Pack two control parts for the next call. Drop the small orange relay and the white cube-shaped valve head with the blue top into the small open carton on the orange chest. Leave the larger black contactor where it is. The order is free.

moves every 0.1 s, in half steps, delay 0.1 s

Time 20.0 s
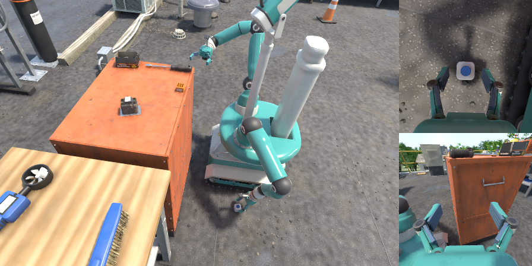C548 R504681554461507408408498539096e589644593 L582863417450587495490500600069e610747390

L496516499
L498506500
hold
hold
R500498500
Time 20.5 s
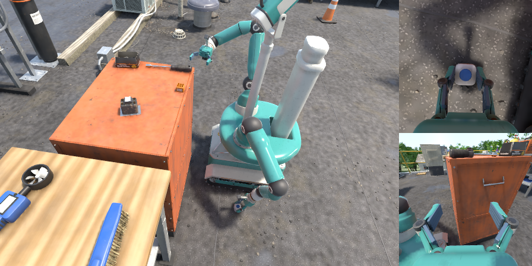C548 R504682554461507408408498539096e589644593 L581867417450587495491500600043e608751391

R500492500 L500494500500500498490
R500486500e500488500 L500488500e496488499
R500478500e498478502 L498478500e498480500
R500472500e498470502 L500472498e500474502
R500468500e498468500 L500466500e500468500
R500462500e500462500 L500460500e502462500
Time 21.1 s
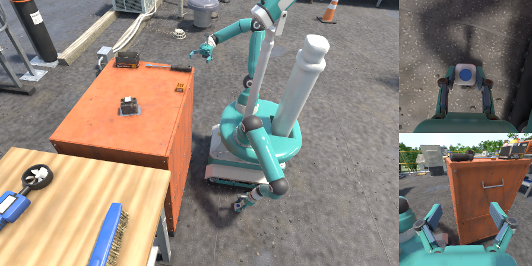C548 R504677554461507408408498539096e589640593 L581864416451587495491500600043e608747390

R500456500e500460500 L500454500e502458500
R500448500e502458498 L500448500e502452498
R500446500e504458499 L500446500e502450498
R500452500e502458500 L500454500e502456500
R500456500e500458500 L500456500e502460500
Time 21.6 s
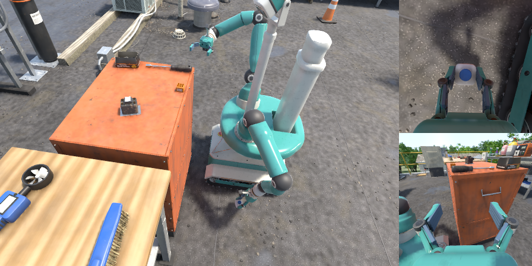C548 R504665554461507408408498539096e590629592 L581851416451587495490500600043e608735390

R500458500e500458500 L500458500e502460500
R500458500e500458500 L500456500e502460500
R500458500e500458500 L500458500e500460500
R500456500e500458500 L500456500e500458500
R500458500e498458500 L500458500e500460502
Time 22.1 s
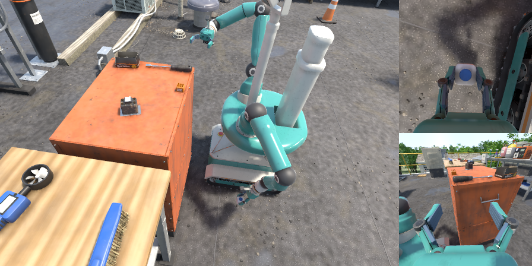C548 R504654554460507408408498539096e590618592 L581840416451587495490500600043e608724390

R500456500e500458500 L500456500e500460500
R500458500e500460500 L500458500e500460500
R500458500e500460500 L500458500e500462500
R500460500e498460500 L500460500e500462502
R500456500e500458500 L500456500e502460500
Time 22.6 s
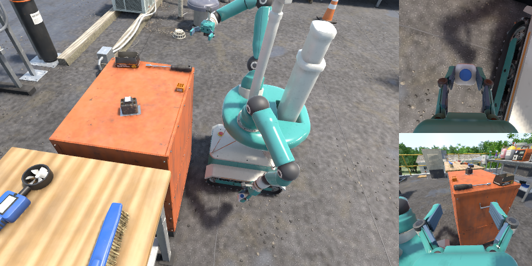C548 R504643554461507408408498539096e590607592 L581829416451587495491500600043e608713390

R500456500e500458500 L500456500e502458500
R500458500e500458500 L500456500e500460500
R500460500e498460500 L500458500e500462500
R500458500e500460500 L500458500e500462500
R500458500e500460500 L500458500e500462500
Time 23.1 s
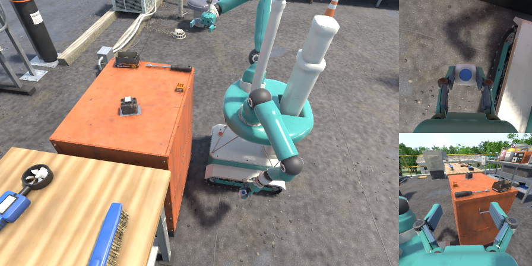C548 R504632554461507408408498539096e590595592 L581818416451587495491500600043e608701390

R500458500e500460500 L500458500e502462500
R500460502e500460500 L500458500e502462500
R500458500e500460500 L500458500e500462500
R500458500e500460500 L500460500e500462502
R500456500e500460500 L500456500e500460500
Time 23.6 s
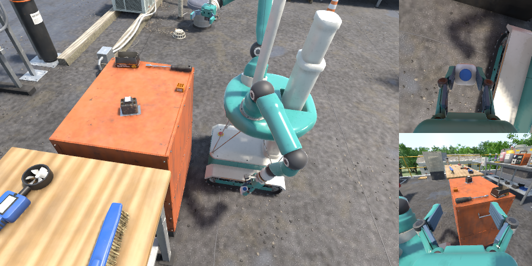C548 R504621554461507408408498539096e590585592 L581807416451587495490500600043e608691390

R500458500e500460500 L500456500e502460500
R502460500e500460500 L500460500e502462502
R502458500e500460500 L500460500e500462502
R500456500e500460500 L500456500e500460500
R500456500e500460500 L500454500e502458500
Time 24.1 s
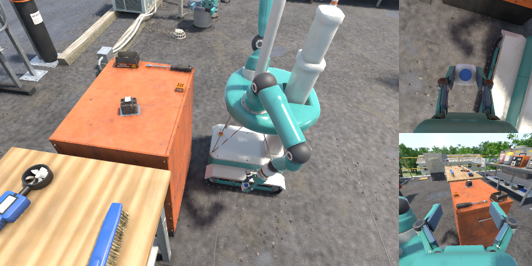C548 R504610554461507408408498539096e590574592 L581796416451587495491500600043e608680390

R500458500e498460500 L500456500e502460500
R500460500e498460502 L500458500e500462502
R500458500e498460500 L500458500e500462502
R500456500e500460500 L500458500e500460500
R500458500e500460500 L500458500e500462500
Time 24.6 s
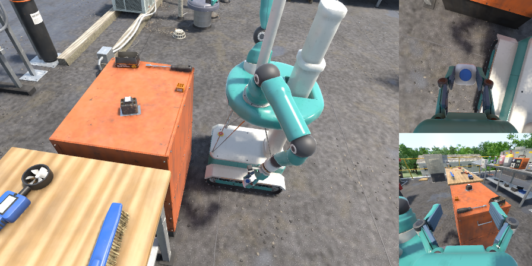C548 R504599554461507408408498539096e590563592 L581785416451587495490500600043e608669390

R500460500e498460500 L500458500e500462500
R500458500e498460500 L500458500e502460500
R500458500e498460500 L500458500e500462502
R500462500e498460502 L500462500e500464502
R500466500e496460501 L500466500e499468504
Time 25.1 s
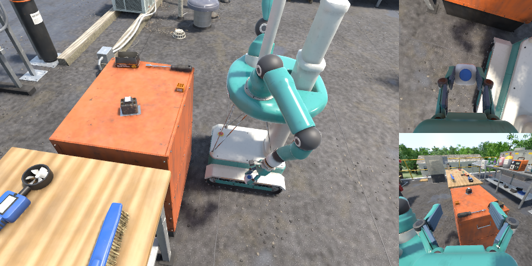C548 R504588554461507408408498539096e590552592 L581774416451587495491500600043e608658390

R500472500e495464503 L500472500e499474504
R500478500e496476501 L500478500e500480502
R500486500e498488500 L500484500
Re500496500
hold
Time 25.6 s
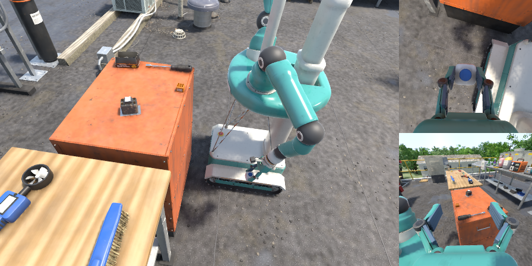C548 R504582554461507408408498539096e589544593 L581768416451587495491500600043e608652390

hold
L488482496
L475464490502502500500
L458444481506504499500
L447430477506504499500
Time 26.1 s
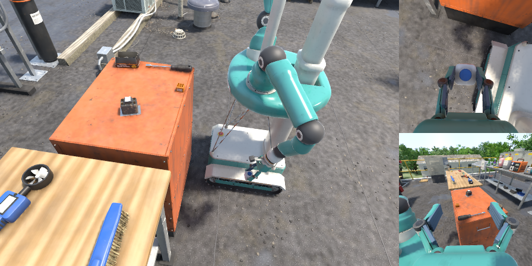C548 R504582554461507408408498539096e589544593 L578765415451587496491500600043e605648388

L439420476506502499500
L435414477506502499500
L433412477505502497500
L433412477503502496500
L434412479503502496500
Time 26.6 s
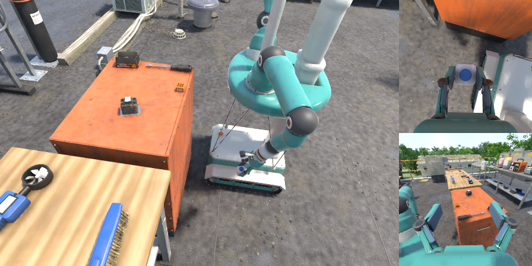C548 R504582554460507408408498539096e589544593 L562744409453588502493494600043e586626380

L434412483503502496500
L433412485501502496500
L433410485499502496500
L435410488499502496500
L436410492499500496500
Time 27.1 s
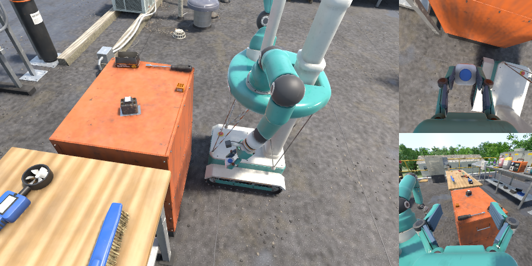C548 R504582554460507408408498539096e589544593 L544720404457590503495494600043e566598384

L438408496497500495500
L438408498495500493500
L439406500495500493500
L442404505495500495500
L446404510492500497500
